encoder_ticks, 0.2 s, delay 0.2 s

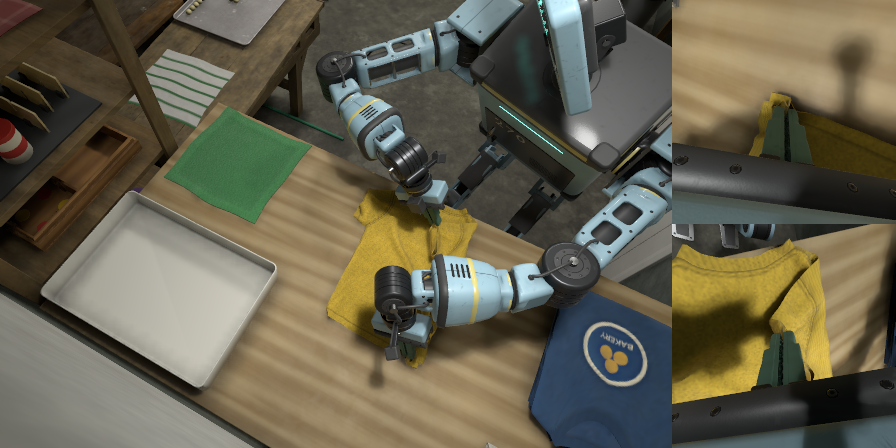R joints 104 36 -76 120 95 -71 60, 387 -23 61, -19 50 -84, -27 80 54, 2. L joints 120 4 -100 48 76 -100 -114, 653 150 33, 2 45 -89, 38 -83 -41, 2. Torso joints 340. Base. Camera 931 161 991, -34 -32 -89, -74 67 4
3231,2459,1178,3410,3133,1238,2735,2,3417,2093,916,2595,2907,911,750,2,340,0,0,2048

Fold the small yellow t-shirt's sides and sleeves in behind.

3165,2502,1180,3391,3131,1284,2634,0,3400,2035,889,2516,2882,902,739,0,340,0,0,2048
